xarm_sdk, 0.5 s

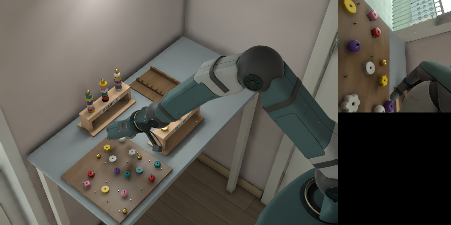R 635 240 50, 39 -27 -88, 56 83 0, 15, tips 15 26 125, 15 68 126, 6 43 74. Base. Camera -91 673 1090, 51 -44 -74, -64 -76 2
arm.set_servo_cartesian([634.7, 240.0, 49.6, 179.9, 28.3, 145.7])
arm.set_gripper_position(129)
arm.move_thumb(15.0, 26.0, 124.6)
arm.move_index(14.8, 67.7, 125.8)
arm.move_middle(6.5, 43.4, 74.1)
base.move(0.0, 0.0, 0.0)

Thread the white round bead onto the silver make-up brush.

arm.set_servo_cartesian([643.2, 232.9, 27.8, 179.9, 28.2, 144.9])
arm.set_gripper_position(134)
arm.move_thumb(15.3, 26.2, 124.6)
arm.move_index(14.7, 67.4, 125.7)
arm.move_middle(6.4, 43.6, 73.8)
base.move(-0.2, 0.0, 0.0)
